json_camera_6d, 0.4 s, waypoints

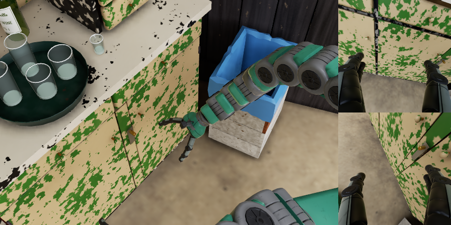R 14 101 1452, -67 52 53, -45 -85 27, 126, tips 0 -75 146, 12 74 147, -12 74 147. L -233 371 1116, -68 -27 69, 59 -76 28, 126, tips 0 75 145, 12 -74 147, -12 -74 147. Camera 1854, -5 -57 -82
{"right": {"position": [0.014, 0.101, 1.452], "rotation": [-0.596, 0.053, -0.801, -0.445, -0.852, 0.275], "gripper": 0.126, "thumb": [0.000, -0.075, 0.146], "index": [0.012, 0.074, 0.147], "middle": [-0.012, 0.074, 0.147]}, "left": {"position": [-0.233, 0.371, 1.116], "rotation": [-0.447, -0.591, -0.671, 0.585, -0.761, 0.281], "gripper": 0.126, "thumb": [0.000, 0.075, 0.145], "index": [0.012, -0.074, 0.147], "middle": [-0.012, -0.074, 0.147]}}

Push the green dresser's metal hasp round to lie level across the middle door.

{"right": {"position": [-0.015, 0.130, 1.457], "rotation": [-0.610, 0.141, -0.780, -0.460, -0.864, 0.204], "gripper": 0.126, "thumb": [0.000, -0.075, 0.146], "index": [0.012, 0.074, 0.147], "middle": [-0.012, 0.074, 0.147]}, "left": {"position": [-0.233, 0.371, 1.116], "rotation": [-0.447, -0.591, -0.671, 0.586, -0.760, 0.280], "gripper": 0.126, "thumb": [0.000, 0.075, 0.145], "index": [0.012, -0.074, 0.147], "middle": [-0.012, -0.074, 0.147]}}
